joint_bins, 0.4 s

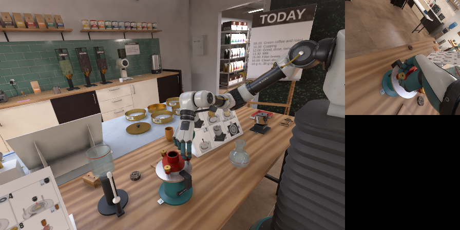R joints 11 48 102 64 -74 -21, 471 -397 982, 0 0 -100, 86 51 0, 15, tips 11 34 123, 24 61 124, 6 66 125, -10 42 56, -22 41 51. Torso joints 430. Base. Camera 851 2 1380, -57 -73 -37, -77 64 -7

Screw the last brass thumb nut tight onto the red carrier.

119 117 144 77 129 194 1 131 128 127 128 128 128 128 128 128 128 128 128 128 128 128 128 128 128 128
